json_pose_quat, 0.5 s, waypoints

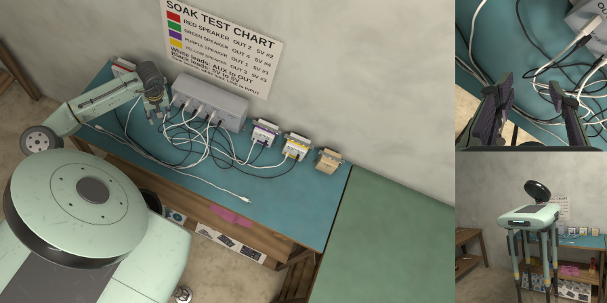R 601 181 128, 3 2 -100, 69 -72 1, 52. Base. Camera 87 -270 1225, 41 13 -90, 44 -90 7
{"arm": {"position": [0.601, 0.181, 0.128], "rotation": [0.002, -0.928, -0.372, -0.019], "gripper": 0.052}, "base": [0.000, 0.000, 0.000]}

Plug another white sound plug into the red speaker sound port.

{"arm": {"position": [0.522, 0.348, 0.088], "rotation": [0.011, -0.767, -0.641, -0.015]}}
